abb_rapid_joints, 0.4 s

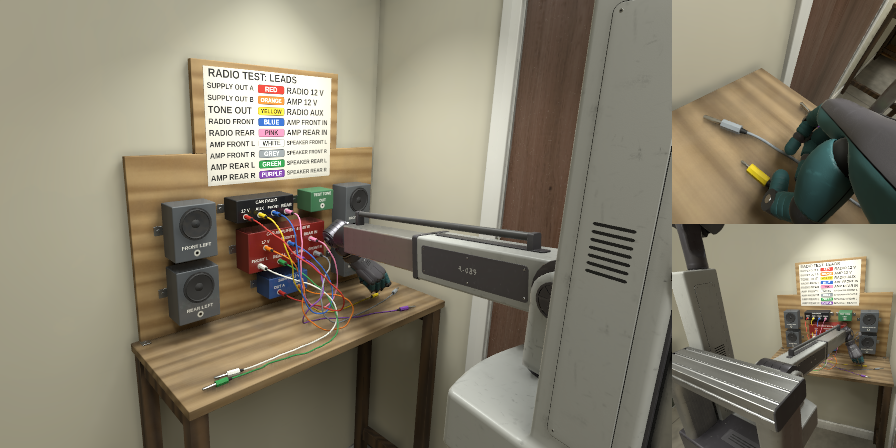R joints 2 83 289 -34 -98 156, 786 -148 891, 31 -29 -91, -85 -52 -12, 5, tips 18 30 104, 18 65 105, 6 36 87, -8 31 78, -18 32 70. Torso joints 679. Base. Camera -273 644 1419, 83 -50 -24, -51 -86 2
MoveAbsJ [1.5,82.6,289.2,-33.7,-98.3,156.4], vmax, fine, tool0;
g_MoveTo 5.4;
Set_thumb [17.6,30.4,103.6];
Set_index [17.9,65.4,104.8];
Set_middle [6.3,36.2,86.9];
Set_ring [-8.4,31.4,78.3];
Set_little [-18.1,32.3,70.0];
Set_torso [679.0];
Set_base [0.0,0.0,0.0];

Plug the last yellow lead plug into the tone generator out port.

MoveAbsJ [2.9,80.6,309.1,-31.1,-95.5,160.8], vmax, fine, tool0;
g_MoveTo 5.6;
Set_thumb [16.9,30.6,104.3];
Set_index [17.7,65.4,105.3];
Set_middle [6.4,36.2,86.6];
Set_ring [-8.5,31.1,77.4];
Set_little [-17.8,32.8,70.9];
Set_base [0.2,0.0,0.0];
